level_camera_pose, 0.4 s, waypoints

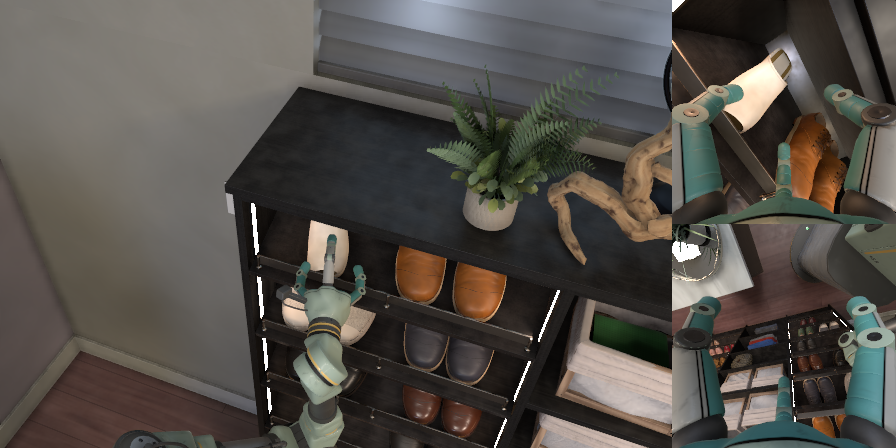R 105 893 213, 0 100 0, -41 0 91, 142, tips 0 -82 147, 71 41 147, -71 41 147. L 17 961 871, 8 -7 99, -2 -100 -7, 100, tips 0 58 147, 50 -29 146, -51 -29 147. Camera 2396, 2 70 71, 100 -3 0
R526723303500600500459500591142t500500500i500500500m500500500 L504740468508493599498400493100t500500500i500500500m500500500

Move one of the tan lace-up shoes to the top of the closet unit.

L525742452516502599498400503100i499500501m501500500
